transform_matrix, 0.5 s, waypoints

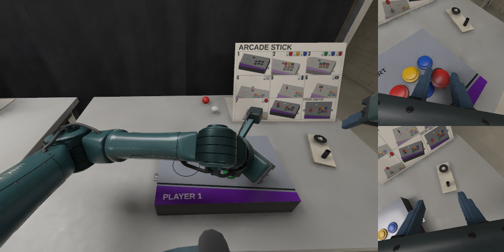R 436 -336 210, 60 -16 -78, -27 -96 0, 60. L 409 -130 103, 48 -56 -67, -76 -65 0, 33. Base. Camera 114 10 454, 76 9 -65, 11 -99 0
right matrix: 0.755 -0.265 0.599 0.436 -0.211 -0.964 -0.161 -0.336 0.620 -0.005 -0.784 0.210; gripper: 0.060
left matrix: 0.436 -0.763 0.478 0.409 -0.515 -0.647 -0.563 -0.130 0.738 -0.001 -0.674 0.103; gripper: 0.033
base: 0.000 0.000 0.000

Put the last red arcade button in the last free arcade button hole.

right matrix: 0.755 -0.265 0.599 0.436 -0.211 -0.964 -0.161 -0.336 0.621 -0.005 -0.784 0.210
left matrix: 0.437 -0.761 0.479 0.420 -0.514 -0.648 -0.562 -0.143 0.738 -0.001 -0.675 0.088; gripper: 0.000
